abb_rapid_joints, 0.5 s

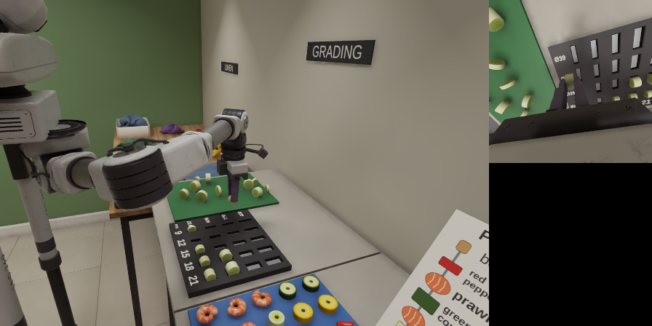R joints 67 103 -82 117 -75 91 51, 665 -50 94, 1 0 -100, -1 -100 0, 14. Torso joints 634. Base. Camera 408 -770 492, 35 87 -36, 93 -36 3
MoveAbsJ [66.8,102.6,-81.6,116.6,-75.2,91.4,51.4], vmax, fine, tool0;
g_MoveTo 13.9;
Set_torso [633.9];
Set_base [0.0,0.0,0.0];

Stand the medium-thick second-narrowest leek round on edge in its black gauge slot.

MoveAbsJ [85.7,98.4,-80.9,124.4,-77.9,92.5,39.3], vmax, fine, tool0;
g_MoveTo 11.2;
Set_base [0.0,-0.2,0.0];
